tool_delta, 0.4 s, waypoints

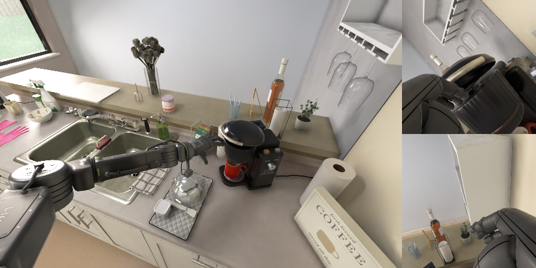R 375 -23 282, -54 68 50, 75 11 65, 81, tips 13 -10 103, 18 89 104, 3 90 105, -11 90 102, -24 88 86. L 52 482 479, 51 79 33, -66 61 -44, 81, tips 13 10 103, 18 -89 104, 3 -90 105, -11 -90 102, -24 -88 86. Camera 714, 0 63 78, 100 0 0

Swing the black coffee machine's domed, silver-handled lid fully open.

R501499500500500500500 L503458477498500500500
